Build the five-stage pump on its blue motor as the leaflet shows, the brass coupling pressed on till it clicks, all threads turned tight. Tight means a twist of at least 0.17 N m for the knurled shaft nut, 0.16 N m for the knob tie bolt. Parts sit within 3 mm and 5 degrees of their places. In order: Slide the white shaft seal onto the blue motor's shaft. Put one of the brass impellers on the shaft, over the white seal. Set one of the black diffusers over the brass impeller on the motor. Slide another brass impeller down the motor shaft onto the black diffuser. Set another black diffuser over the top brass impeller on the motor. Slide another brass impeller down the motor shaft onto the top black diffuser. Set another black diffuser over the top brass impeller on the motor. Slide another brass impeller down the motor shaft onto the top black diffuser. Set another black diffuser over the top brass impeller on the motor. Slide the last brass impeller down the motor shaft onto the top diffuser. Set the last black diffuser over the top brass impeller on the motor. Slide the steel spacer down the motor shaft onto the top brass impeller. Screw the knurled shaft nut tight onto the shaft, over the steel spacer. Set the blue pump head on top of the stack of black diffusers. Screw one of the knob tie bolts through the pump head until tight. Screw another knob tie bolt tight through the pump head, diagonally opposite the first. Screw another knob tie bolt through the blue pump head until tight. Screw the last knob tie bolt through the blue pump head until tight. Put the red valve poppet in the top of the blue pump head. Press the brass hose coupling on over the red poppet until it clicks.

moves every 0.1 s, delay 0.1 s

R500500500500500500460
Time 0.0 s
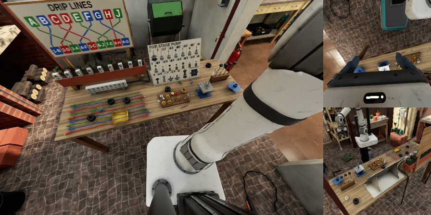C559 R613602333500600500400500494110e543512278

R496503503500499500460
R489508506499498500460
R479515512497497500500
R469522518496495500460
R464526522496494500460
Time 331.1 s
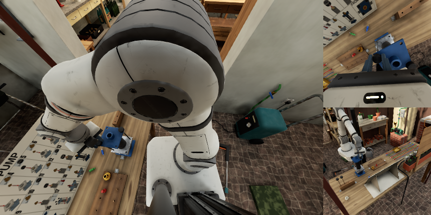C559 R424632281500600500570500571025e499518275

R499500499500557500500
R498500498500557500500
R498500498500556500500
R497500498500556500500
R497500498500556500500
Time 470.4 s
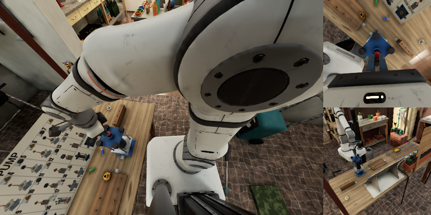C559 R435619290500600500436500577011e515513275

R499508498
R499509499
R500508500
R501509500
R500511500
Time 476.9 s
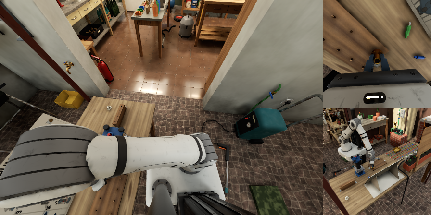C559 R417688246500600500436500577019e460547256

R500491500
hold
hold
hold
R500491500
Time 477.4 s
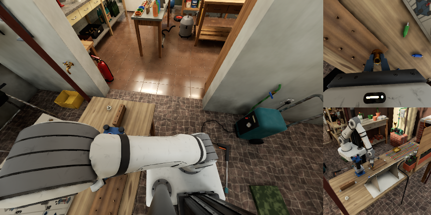C559 R417685246500600500436500577019e462545257

R500480501
R500468502
R501459503
R502452505
R504450507
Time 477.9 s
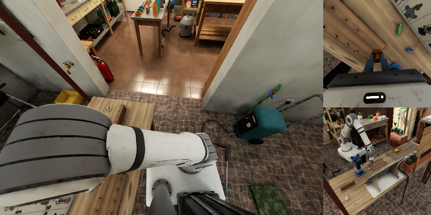C559 R418667248500600500436500577019e473534260

R505450510
R505451512
R507452515
R508454518
R510456522
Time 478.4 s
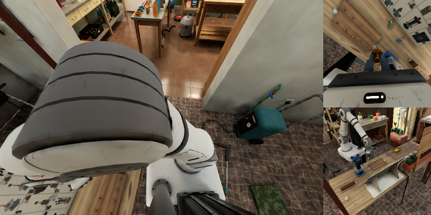C559 R421641255500600500436500577019e492521266

R511458526
R512461530
R514465534
R516471537
R517477540
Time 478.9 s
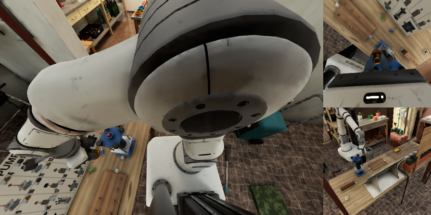C559 R428620272500600499436500577019e509515272

R517485541
R516494539
R512503528
R507508517
R503506507
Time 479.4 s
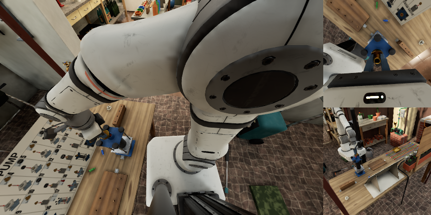C559 R435618289500600500436500577019e515513275

R501502502
hold
hold
R500505500
R500509500
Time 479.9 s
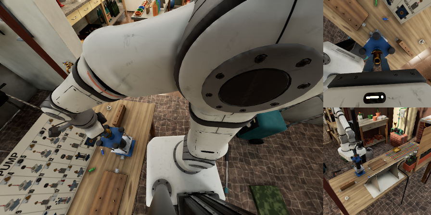C559 R435619290500600500436500577019e515514275

R500511500
R500510500
R500509500
R500508500
R500508500
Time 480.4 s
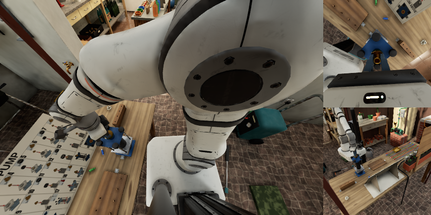C559 R435625290500600500436500577019e512514276

R500509500
R500510500
R500512500
R500514500
R500512500
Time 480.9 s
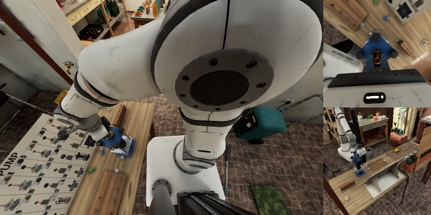C559 R435627290500600500436500577019e510515276

R500513500
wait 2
R500509500
R500505500
R500501500
R500498500
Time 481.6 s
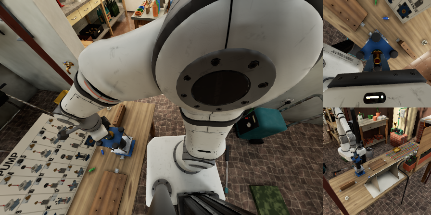C559 R435627290500600500436500577019e511514276

R500497500
hold
hold
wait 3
R500498500500500500526
hold
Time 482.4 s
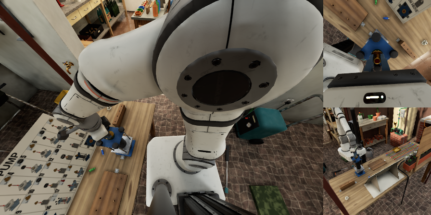C559 R435627290500600500436500577019e511514276

hold
hold
hold
hold
R500499500
R500492500
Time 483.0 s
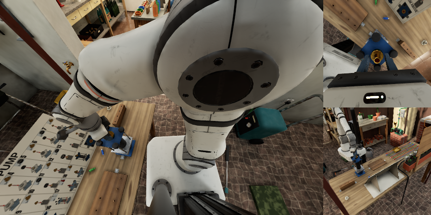C559 R435626290500600500436500577045e511514276

R500483500
R502474500
R505468499
R512465496
R519466493
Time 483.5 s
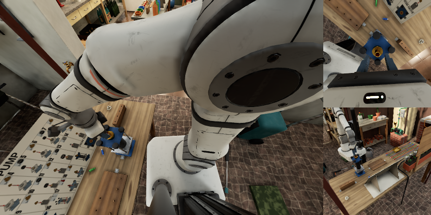C559 R437613290500600500436500577045e521512274

R524467491
R525469491
R521475493
R514483496
R507492498
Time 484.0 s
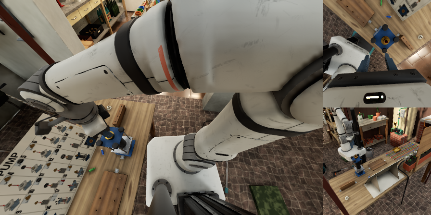C559 R448597286499600500436500577045e538512271

R502497499
hold
hold
hold
hold
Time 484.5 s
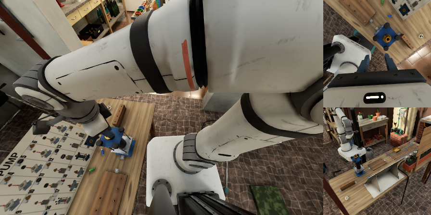C559 R449596285500600500436500577045e538511271

hold
hold
hold
hold
hold
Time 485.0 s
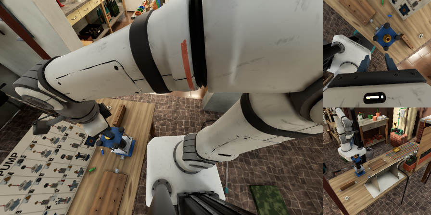C559 R449596285500600500436500577045e538511271

done
